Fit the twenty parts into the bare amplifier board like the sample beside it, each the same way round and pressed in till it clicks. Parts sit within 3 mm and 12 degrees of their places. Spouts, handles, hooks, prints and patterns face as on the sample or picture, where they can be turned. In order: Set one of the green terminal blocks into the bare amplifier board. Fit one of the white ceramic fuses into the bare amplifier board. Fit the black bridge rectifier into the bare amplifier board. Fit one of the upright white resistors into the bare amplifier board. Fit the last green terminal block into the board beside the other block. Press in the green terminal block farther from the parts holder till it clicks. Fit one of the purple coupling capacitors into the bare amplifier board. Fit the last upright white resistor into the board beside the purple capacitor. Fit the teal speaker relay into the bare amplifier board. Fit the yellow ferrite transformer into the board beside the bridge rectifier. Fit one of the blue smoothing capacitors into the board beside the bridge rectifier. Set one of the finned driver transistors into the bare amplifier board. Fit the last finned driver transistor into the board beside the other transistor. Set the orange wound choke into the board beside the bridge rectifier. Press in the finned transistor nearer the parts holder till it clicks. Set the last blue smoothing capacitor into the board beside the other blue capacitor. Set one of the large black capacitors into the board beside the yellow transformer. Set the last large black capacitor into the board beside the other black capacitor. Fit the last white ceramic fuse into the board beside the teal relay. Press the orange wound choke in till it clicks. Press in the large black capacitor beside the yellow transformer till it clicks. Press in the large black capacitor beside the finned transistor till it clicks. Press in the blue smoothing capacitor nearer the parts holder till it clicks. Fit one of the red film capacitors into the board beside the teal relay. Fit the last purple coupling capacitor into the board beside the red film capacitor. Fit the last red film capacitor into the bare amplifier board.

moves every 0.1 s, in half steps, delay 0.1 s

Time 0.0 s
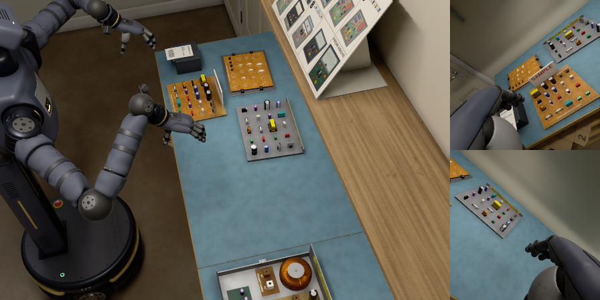C550 R448808521500600500596500527096t515488623i521606624m504606625r487607622l472604602e392795449 L398803630500600500404500473096t515512623i521394624m504394625r487393622l472396602e332782687

hold
B500500494
B500500479
R500500497 B500500462
B500500453
L502498494 B500500457
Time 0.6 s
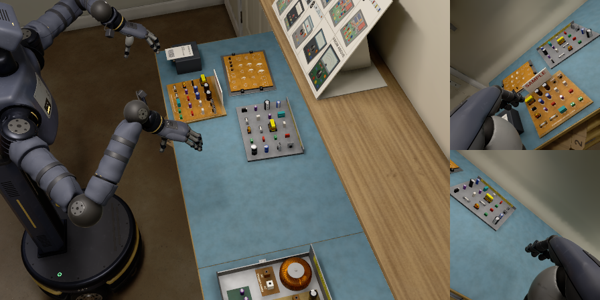C550 R445808509500600500598500519096t515488623i521606624m504606625r487607622l472604602e386795444 L404803622500600500402500481096t515512623i521394624m504394625r487393622l472396602e340782685

B500500472
L499500504 B501500489
R499498507 B507500491
L498502506 B515500480
L504502498 B524499465
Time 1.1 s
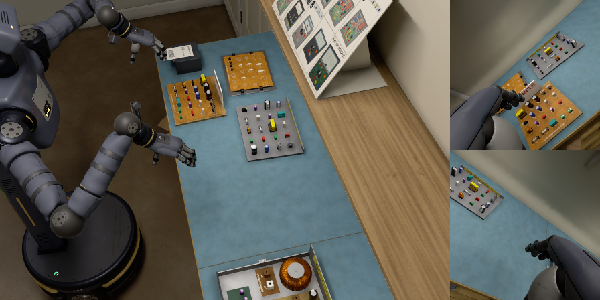C550 R442808497500600500599500510096t515488623i521606624m504606625r487607622l472604602e376795436 L411803613500600500401500490096t515512623i521394624m504394625r487393622l472396602e354782680

R507506492 L509502492 B531499452
B538498443
B543497436
L500500500 B547497431
R500500497 B549497429
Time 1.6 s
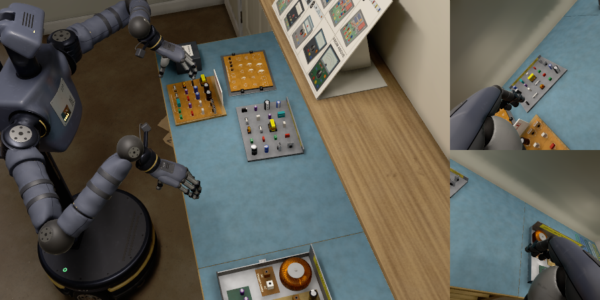C550 R448808468500600500599500489096t515488623i521606624m504606625r487607622l472604602e370795424 L442803588500600500401500511096t515512623i521394624m504394625r487393622l472396602e396782668

B549497427
B548497427
L497498497 B545497432
B541497439
B535498448
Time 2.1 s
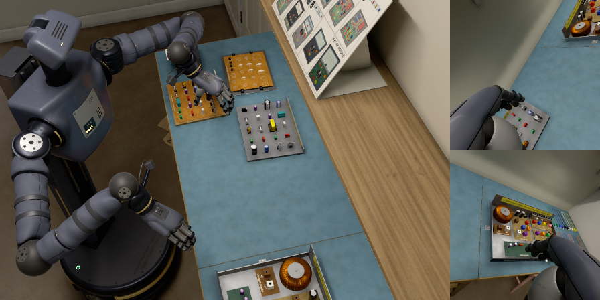C550 R446809430500600500593500462096t515488623i521606624m504606625r487607622l472604602e359795409 L473803546500600500407500538096t515512623i521394624m504394625r487393622l472396602e451782636

R497498503 L497498503 B529498459
R499498504 B521499470
L496498505 B512499482
R500496506 L496498507
hold
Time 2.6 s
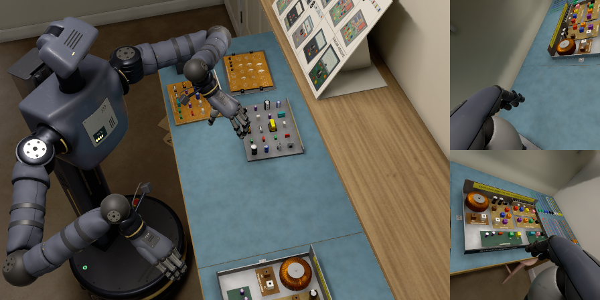C550 R442809413500600501587501451096t515488623i521606624m504606625r487607622l472604602e351795402 L483803525500600500413500549096t515512623i521394624m504394625r487393622l472396602e476782613

hold
hold
hold
R501504498 L501502498 B500500500
R499512502e500514500 L499512502e500512500
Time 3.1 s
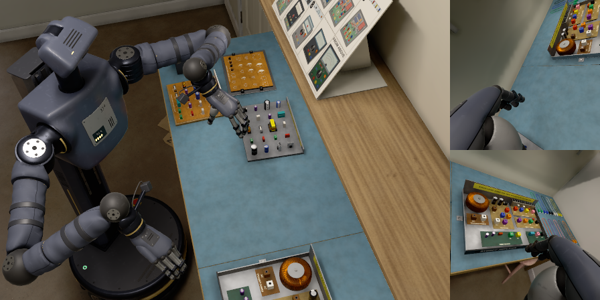C550 R442808414500600500587500451096t515488623i521606624m504606625r487607622l472604602e352795402 L483803526500600500413500549096t515512623i521394624m504394625r487393622l472396602e476782614

R499526502e500528500 L499528502e500528500
R500536500e500536500 L500536500e501538498
R501532498e500534500 L501532498e501534498
R500518500e500520500 L500518500e503520500
hold
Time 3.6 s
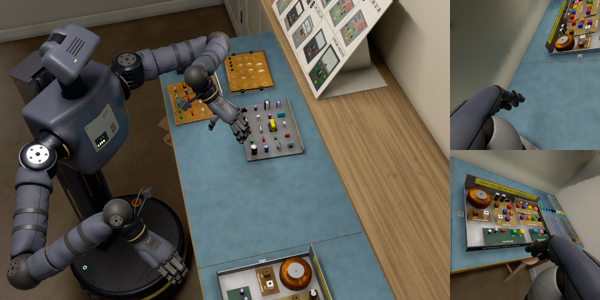C550 R442816414500600500587500451096t515488623i521606624m504606625r487607622l472604602e352802402 L483811526500600500413500549096t515512623i521394624m504394625r487393622l472396602e476789614

hold
hold
hold
hold
Lm500502500
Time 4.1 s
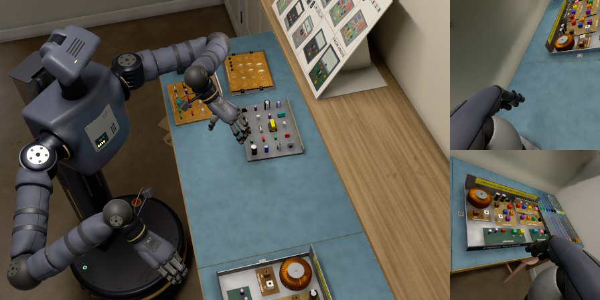C550 R442816414500600500587500451096t515488623i521606624m504606625r487607622l472604602e352803402 L483811527500600500413500549096t515512623i521394624m504394625r487393622l472396602e476790614

Li498500500m500519499r500511501l500502501
L500500500i496500500m500544485r500542494l502524507
Li495500500m501556462r502564467l506554496
Lm502542456r503552448l507562468
R500500500 Li498500500m502519468r502524453l504539454
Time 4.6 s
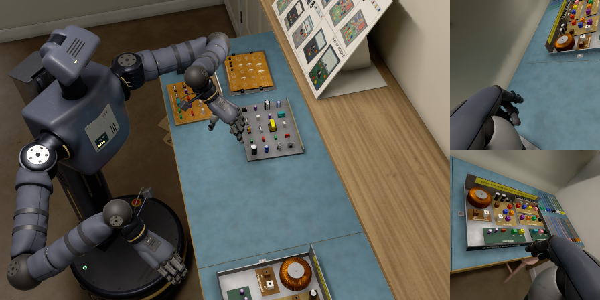C550 R442816414500600500587500451096t515488623i521606624m504606625r487607622l472604602e352803402 L483811527500600500413500549076t515512623i517395624m505447600r488449604l476436606e476790614

Lm501504487l502512463
Lm501501494r500500493l500499483
Lt500499500i500501500m500500495r500500497
L500504503t500491501i500509501l500500497
L503508505500498500500t500487501i500512501
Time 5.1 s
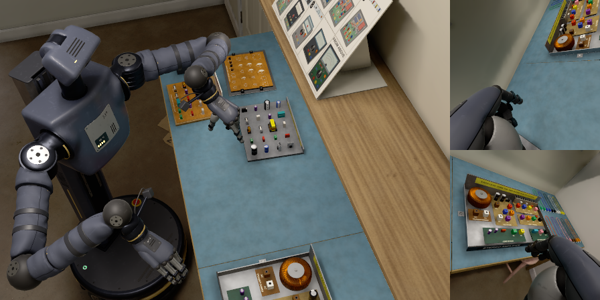C550 R442816414500600500587500451096t515488623i521606624m504606625r487607622l472604602e352803402 L483811527500600500413500549070t515511623i516396624m506457575r490460567l478461561e476790614

L506516511500494500500t500485501i500515501
L508524518500490500500t500487500i500514500l501500500
L512530523498488499500t500487500i500513500
L515530529500486497500t500486500i500512500
L516530530500486497500t500487500i500512500
